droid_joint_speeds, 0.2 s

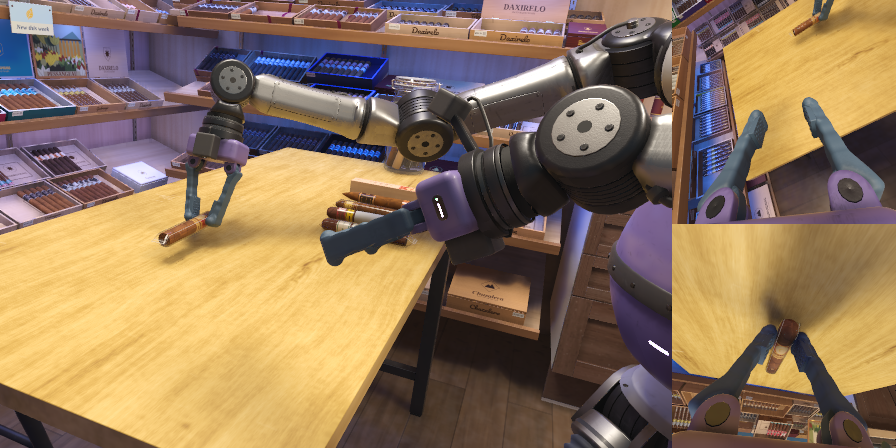R joints 56 35 -16 45 52 -90 120, 646 -478 42, 25 27 -93, -73 68 0, 21. L joints 84 20 -95 92 -126 30 -150, 578 -88 144, 48 -69 -54, -85 -51 -10, 46. Torso joints 145. Camera 787 301 307, -41 -86 -32, -91 40 9

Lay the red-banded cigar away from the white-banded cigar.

[-0.05, -0.05, 0.03, -0.20, -0.03, 0.21, -0.03, 0.82, 0.00, 0.00, 0.00, 0.00, 0.00, 0.00, 0.00, 0.54, 0.000]
